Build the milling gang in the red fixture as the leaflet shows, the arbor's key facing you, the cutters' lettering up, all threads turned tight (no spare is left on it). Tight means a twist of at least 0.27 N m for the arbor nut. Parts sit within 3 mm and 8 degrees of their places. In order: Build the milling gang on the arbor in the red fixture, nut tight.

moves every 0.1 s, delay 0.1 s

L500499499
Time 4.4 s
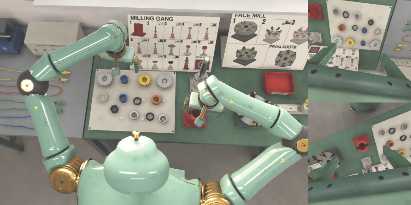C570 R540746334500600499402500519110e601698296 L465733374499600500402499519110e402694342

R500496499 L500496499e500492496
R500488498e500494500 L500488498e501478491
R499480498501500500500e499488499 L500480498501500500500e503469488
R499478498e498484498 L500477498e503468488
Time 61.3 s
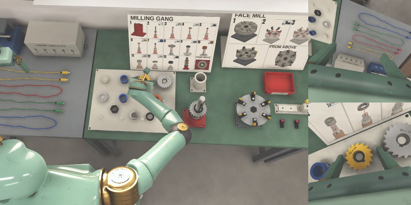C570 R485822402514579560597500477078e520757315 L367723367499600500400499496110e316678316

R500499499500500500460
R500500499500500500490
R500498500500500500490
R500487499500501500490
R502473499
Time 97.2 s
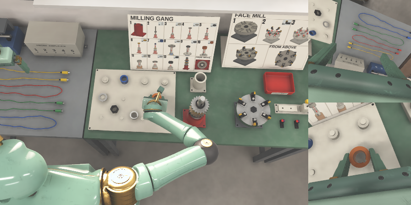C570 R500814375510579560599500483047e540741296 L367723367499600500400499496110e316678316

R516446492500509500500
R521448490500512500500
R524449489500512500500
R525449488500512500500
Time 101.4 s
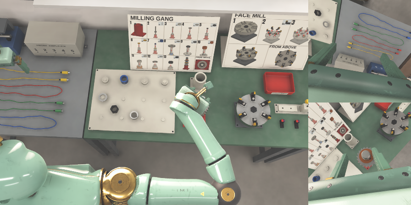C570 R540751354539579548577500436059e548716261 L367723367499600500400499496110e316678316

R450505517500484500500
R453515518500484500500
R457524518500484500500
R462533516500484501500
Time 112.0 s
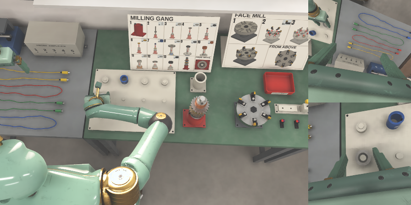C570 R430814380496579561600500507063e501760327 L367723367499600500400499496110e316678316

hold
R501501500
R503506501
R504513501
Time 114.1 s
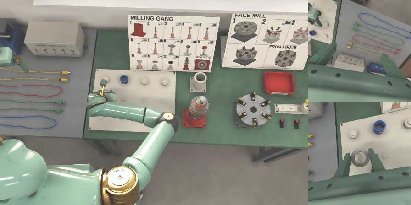C570 R440802378500579562600501499043e510755325 L367723367499600500400499496110e316678316

R548472490500509499500
R548472490500508500500
R548473490499508500500
R549472492499508499500
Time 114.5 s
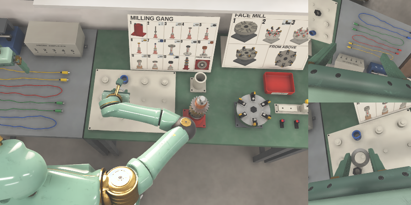C570 R460789374507578562599501487043e524746317 L367723367499600500400499496110e316678316

R549472494500508499500
R549472496500508500500
R549472496500507500500
R549472495500507499500
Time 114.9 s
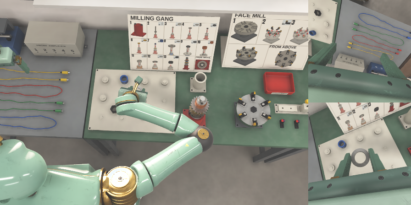C570 R481777371515579560597501476043e537736305 L367723367499600500400499496110e316678316

R548472493500508499500
R547472490500508500500
R547472487500508500500
R546472484500507500500
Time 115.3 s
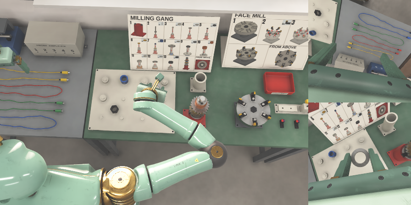C570 R501765368521579558594500465043e545726289 L367723367499600500400499496110e316678316

R545473481500507499500
R546477480499508499500
R548482480499509500500
R551489482500508500500e500490462
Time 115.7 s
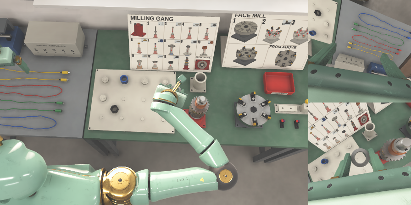C570 R521754360528579555589500455043e548719272 L367723367499600500400499496110e316678316

R550495484500506500500e499494463
R542500488500505500500
R531503491500504499500
R516502496
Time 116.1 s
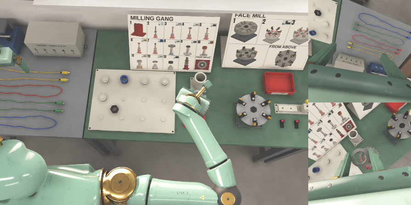C570 R541752353532579552585501447043e548715257 L367723367499600500400499496110e316678316

R505500498
hold
hold
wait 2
R499499501
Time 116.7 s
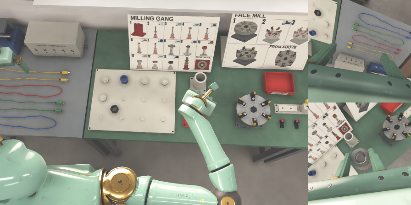C570 R546752352534579551584500445043e548715255 L367723367499600500400499496110e316678316

hold
R499500500
hold
hold
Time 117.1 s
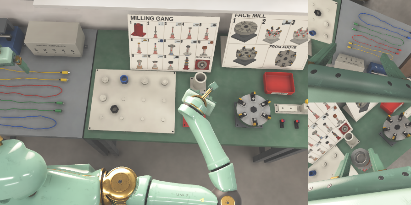C570 R545753352534579551584500445043e548715255 L367723367499600500400499496110e316678316

hold
R500506499
R500514499
R500516499
R500514500
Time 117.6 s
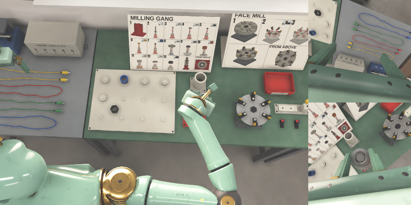C570 R545756352534579551584500445043e548715255 L367723367499600500400499496110e316678316

R499512500
R499509499
R500505499
hold
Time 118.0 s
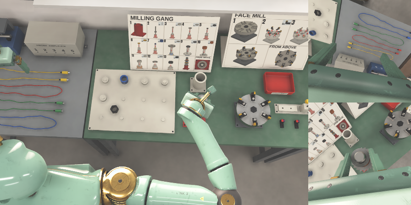C570 R545761352534579552584500445043e548715255 L367723367499600500400499496110e316678316

hold
hold
R500501499500500500515
R500498499
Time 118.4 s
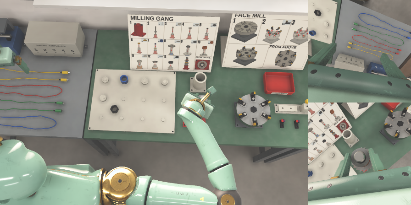C570 R545761352534578552584500445046e548715255 L367723367499600500400499496110e316678316

R500488500
R498478500499500500500
R488475501498497500500
R475477502496494500500
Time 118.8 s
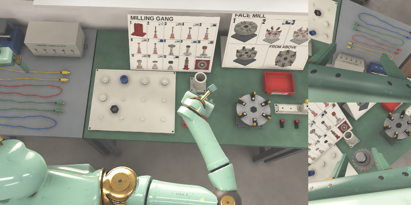C570 R545755352533579552584500446058e548714255 L367723367499600500400499496110e316678316

R461486505494491500500
R451497506492488500500
R447506507491486500500
R447512506491486500500
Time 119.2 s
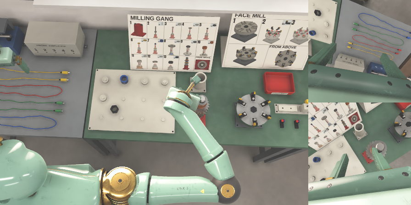C570 R527751355526584548591495460058e548716264 L367723367499600500400499496110e316678316

R450519505491486500500
R452525505491485500500
R454530505491485500500e492512538
R456532504491486500500e490513536
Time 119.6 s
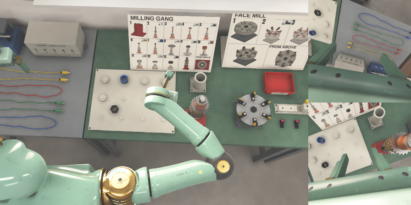C570 R506760357516590541598491481058e547722282 L367723367499600500400499496110e316678316

R458532504492486500500
R458533503491486500500
R458532504492486500500
R457533504492486500500
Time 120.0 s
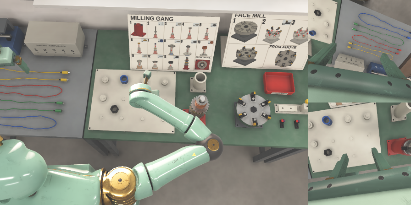C570 R488774360509595531599489503058e541729298 L367723367499600500400499496110e316678316

R458532503492486501500
R459532503492486501500
R458532503491486500500
R458532503491485500500
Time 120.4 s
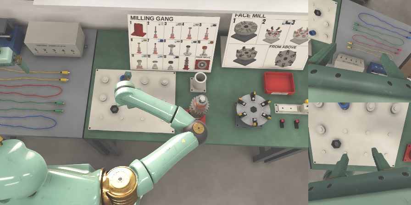C570 R470789361503598520596492525058e531738312 L367723367499600500400499496110e316678316

R459531503491485500500
R462531503492485500500
R468531502493487501500
R475532502494489501500
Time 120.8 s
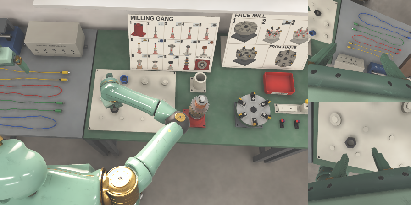C570 R453803363501600507588496547058e517747323 L367723367499600500400499496110e316678316

R484531501495491500500
R491528501497494500500
R496517500499497501500
hold
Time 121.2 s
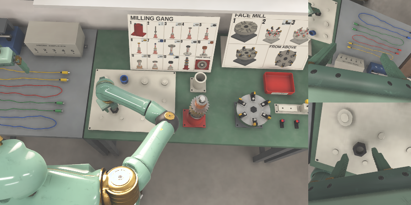C570 R446815363500600500582500557058e508755326 L367723367499600500400499496110e316678316

hold
R501499500
hold
hold
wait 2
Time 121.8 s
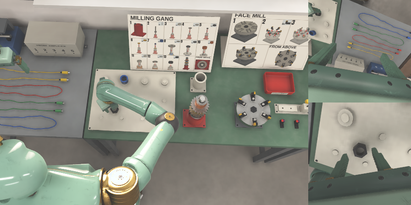C570 R446816363499600500582500557058e508756326 L367723367499600500400499496110e316678316

hold
R502507499
R503515499
R502518499
R500515499
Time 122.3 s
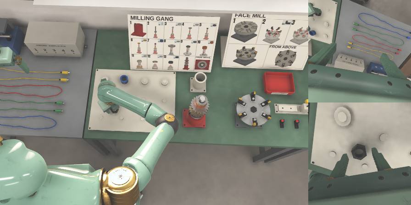C570 R447820363500600500582500557058e508757325 L367723367499600500400499496110e316678316

R499508499
R500503499
hold
R501499500500500500460
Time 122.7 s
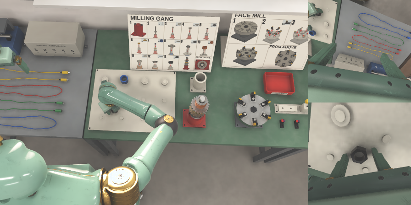C570 R447823363500600500582500557058e507759324 L367723367499600500400499496110e316678316

R500499500500500500460
R500499500500500500460
hold
R500497499
R501486499500501499500
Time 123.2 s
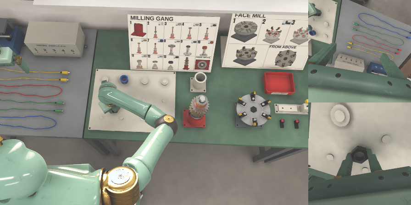C570 R447823363500600500582500557035e507759324 L367723367499600500400499496110e316678316

R503472499
R509460498500501500500
R518455497500502500500
R530457496499503500500
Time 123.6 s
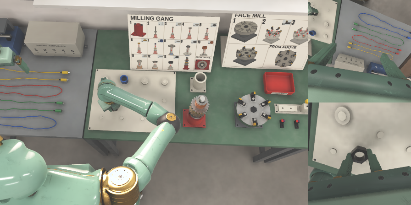C570 R449813363500600501583500556035e510754325 L367723367499600500400499496110e316678316

R538461495499503500500
R542465495499503500500
R543467494
R544467494500502499500
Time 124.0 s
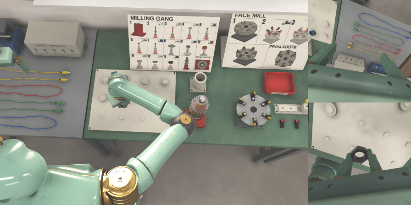C570 R463796361500600500585500552035e523742320 L367723367499600500400499496110e316678316

R544467494500503499500
R544467494499503500500
R545467495499503500500
R545467495
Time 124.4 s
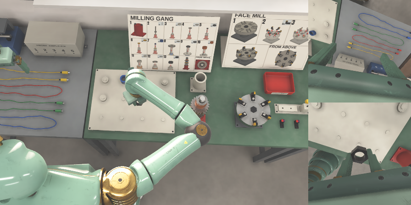C570 R482782358500600500587500549035e535733309 L367723367499600500400499496110e316678316

R544467495500502499500
R544468494500503499500
R544467494500503500500
R545467495499503500500
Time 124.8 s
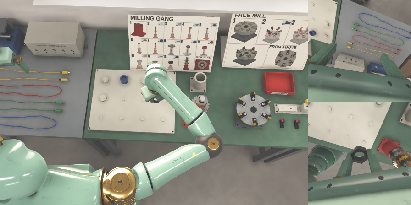C570 R501768356500600501589500546035e542726298 L367723367499600500400499496110e316678316

R545467495499503499500
R547471494500503499500
R549476494500503499500
R551484494500503500500
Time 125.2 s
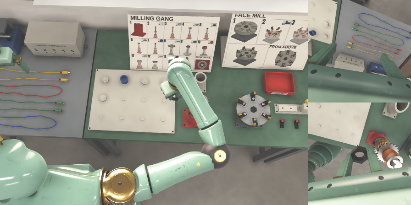C570 R520755354500600500591500542035e545721289 L367723367499600500400499496110e316678316

R551492494500502500500
R543499494500502499500
R532502495
R517501498
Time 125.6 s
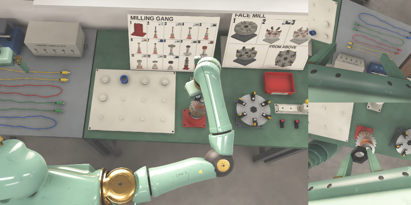C570 R540751351499600500592501539035e547720283 L367723367499600500400499496110e316678316

R506500499
hold
hold
R499504500
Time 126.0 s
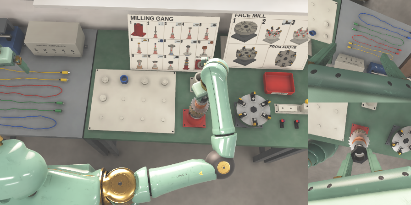C570 R545751351500600500592500539035e547720282 L367723367499600500400499496110e316678316

R499509500
R499509499
R500508499
R500507499
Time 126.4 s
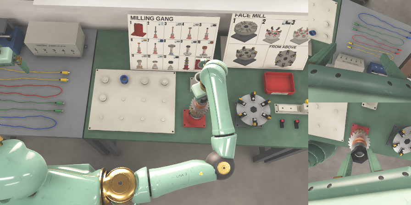C570 R544754351500600500592500539035e547720281 L367723367499600500400499496110e316678316

R500506500500504501500
R500504499500523500500
R500502499500543500500
R500502499500553501500
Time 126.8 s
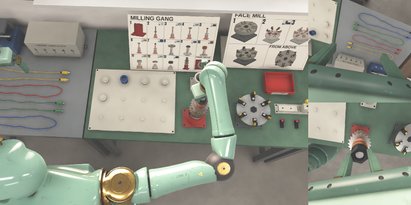C570 R544756351500600500597500525035e547721281 L366723367499600500400499496110e316678316

R500502499500555501500
R500502499500555501500
R500502499500555501500
R500502499500555502500
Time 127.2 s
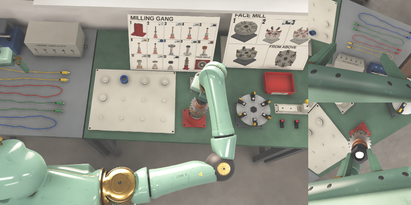C570 R544757351501600500586500449035e547721281 L367723367499600500400499496110e316678316

R500502499500556502500
R500502499500556502500
R500502499500555502500
R500502499500555501500
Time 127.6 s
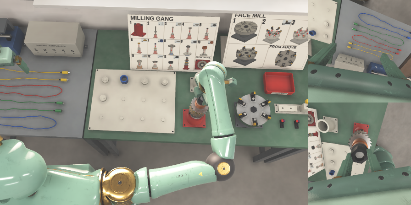C570 R544757351501600500522500402035e547721281 L367723367499600500400499496110e316678316

R500502499500555501500
R500502499500556501500
R500502499500556501500
R500502499500555501500
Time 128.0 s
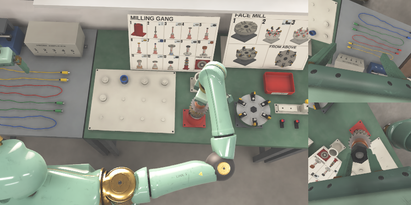C570 R544757351501600500444500417035e547721281 L367723367499600500400499496110e316678316

R500502499500555501500
R500502499500556501500
R500502499500555501500
R500502499500555501500
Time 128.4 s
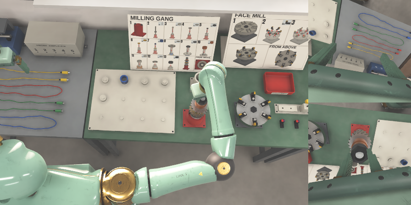C570 R544757351501600500401501485035e547721281 L367723367499600500400499496110e316678316

R500502499500556501500
R500502499500556502500
R500502499501555502500
R500501499501555501500
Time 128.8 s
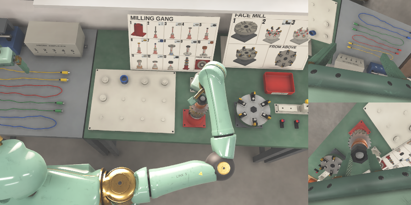C570 R544757351501600500421501561035e547721281 L367723367499600500400499496110e316678316

R500501499500555501500
R500501499500555501500
R500501499500552501500
R500501499501533501500
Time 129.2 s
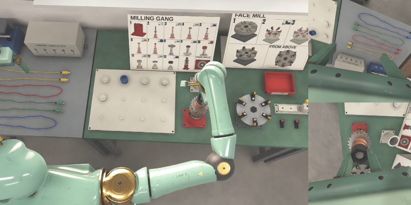C570 R544757351501600500490501600035e547721281 L367723367499600500400499496110e316678316

R500501499501513501500
hold
hold
R500501499500500501517
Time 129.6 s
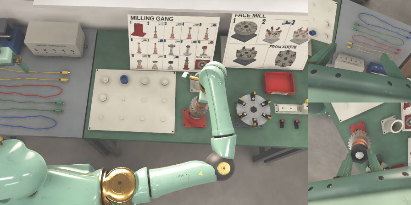C570 R544757351501600500520500598035e547721281 L367723367499600500400499496110e316678316

hold
hold
hold
R500500500501496500500
